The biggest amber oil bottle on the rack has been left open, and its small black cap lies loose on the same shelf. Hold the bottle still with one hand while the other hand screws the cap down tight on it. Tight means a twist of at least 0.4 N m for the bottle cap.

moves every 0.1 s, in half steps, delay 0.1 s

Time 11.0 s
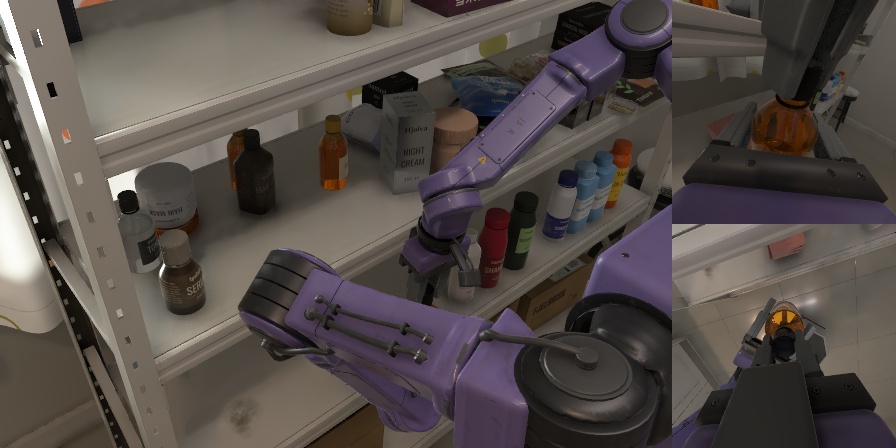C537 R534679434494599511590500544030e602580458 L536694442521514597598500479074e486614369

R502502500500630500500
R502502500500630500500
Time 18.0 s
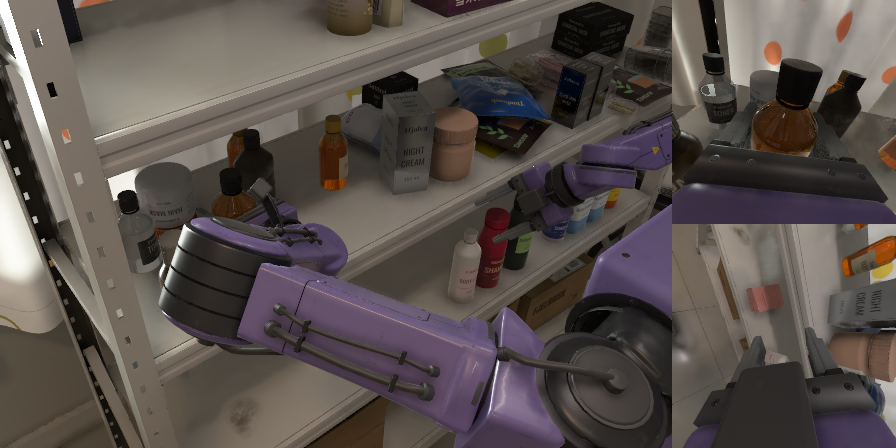C537 R564662463437571533458434562058e676597461 L454646454434514574575500567074e474587349

hold
R500500500 L500500500
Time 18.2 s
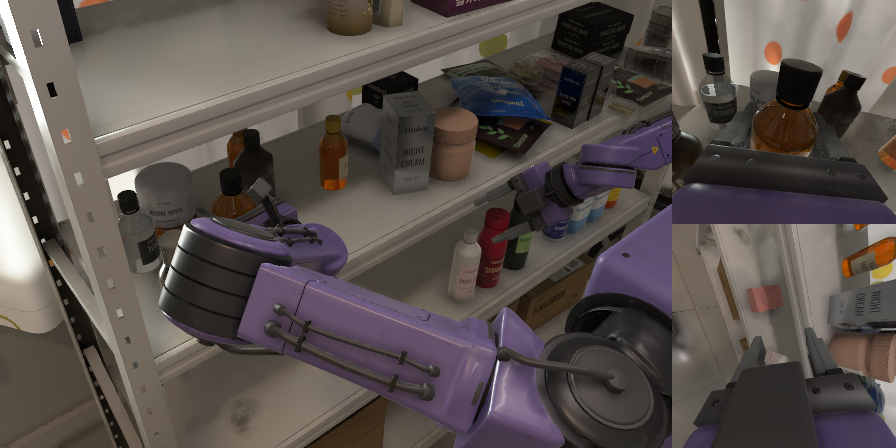C537 R563662463437571533458434562058e676597461 L454646454434514574575499567074e474587349

hold
L500502500498500500521
hold
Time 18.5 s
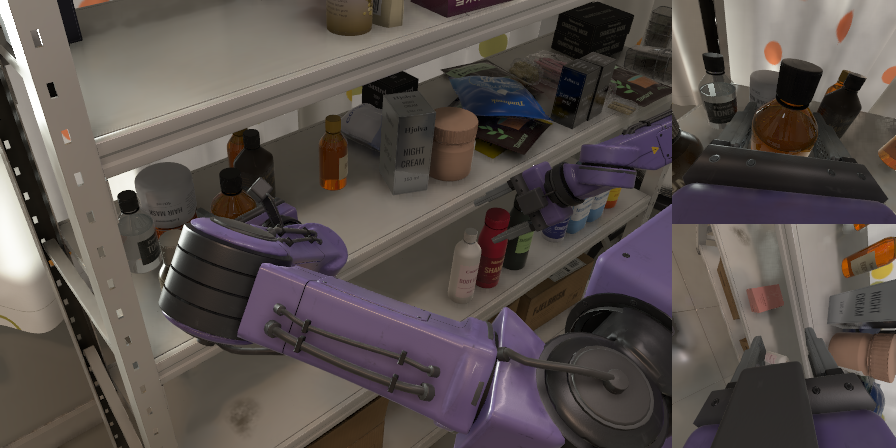C537 R563662463437571533458434562058e676597461 L454646454434514574575500567074e474587349

hold
hold
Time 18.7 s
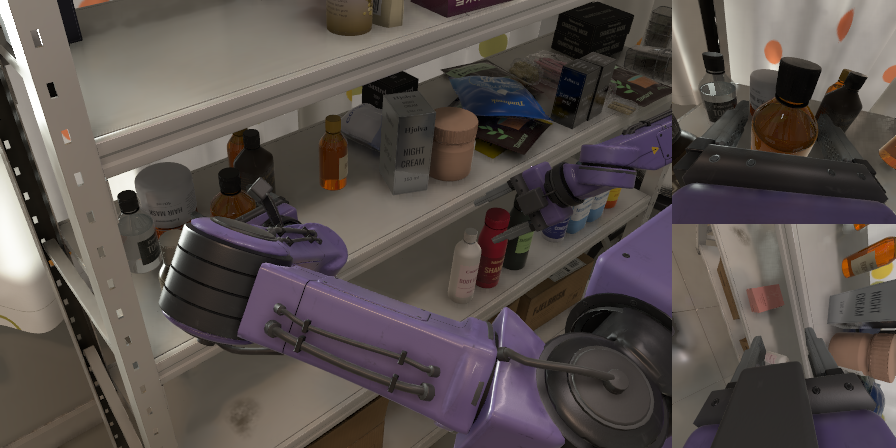C537 R563662463437571533458434562058e676597461 L454646454434515574575500567094e474587349

L504498498
L515498483
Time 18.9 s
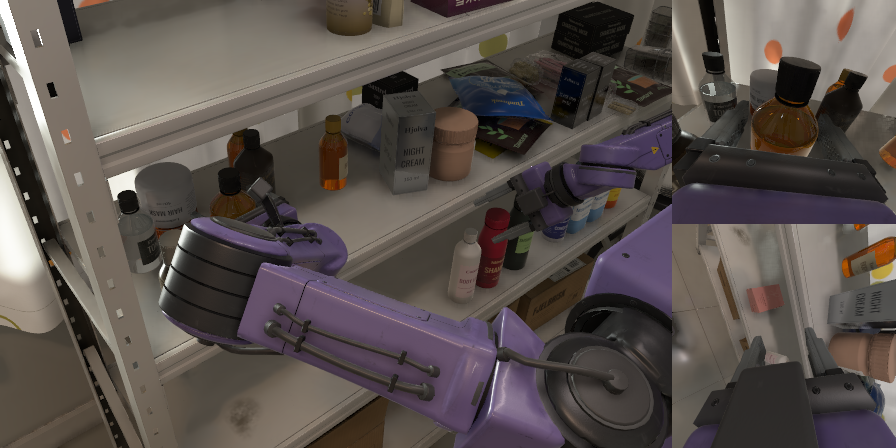C537 R563662463437571533458434562058e676597461 L454646454434515574575500567094e474587349

L532496464
L553492438
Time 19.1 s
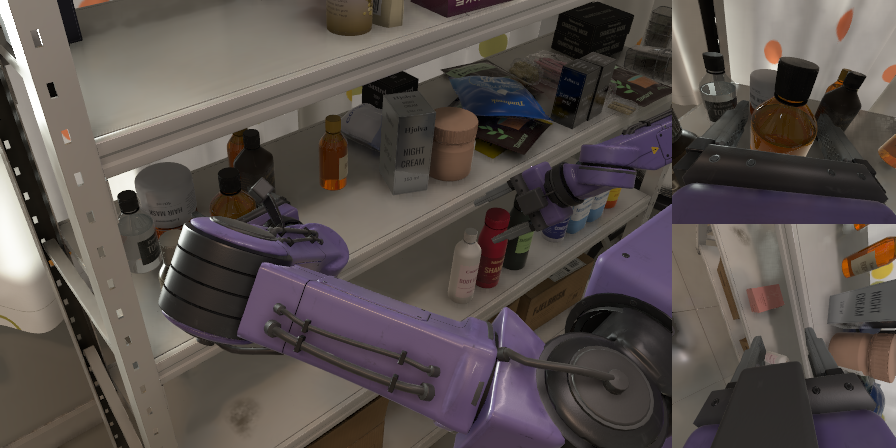C537 R563662463437571532458434562058e676597461 L456646452434515574575500567094e474586347

L570490421
L580488410
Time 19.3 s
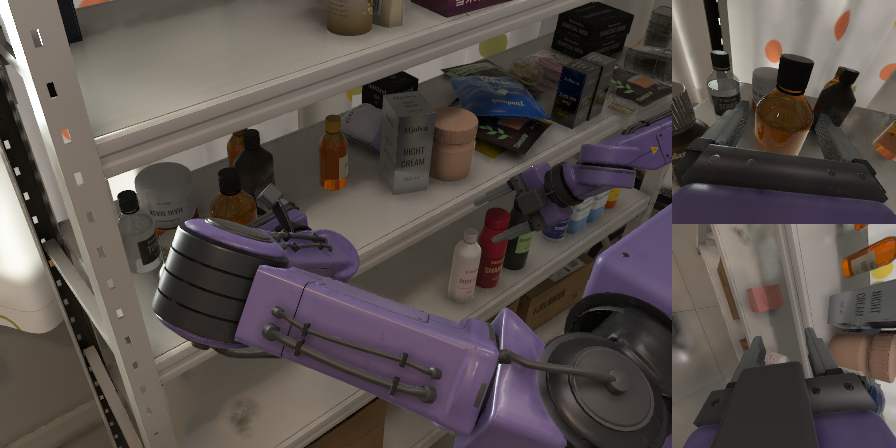C537 R563662463437571532458434562058e676597461 L461645446434515574575500567094e473584344

L580490410
L569492425
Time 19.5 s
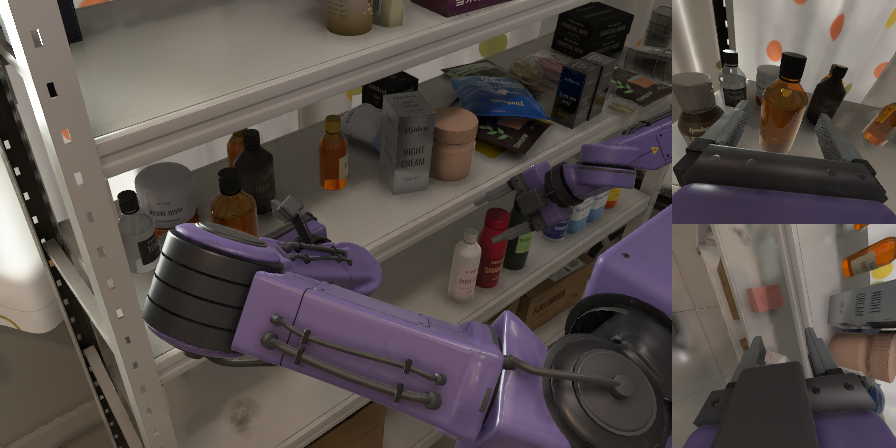C537 R563662463437571533458434562058e676597461 L469644437434515574575500566094e473582340

L551494444
L529496469
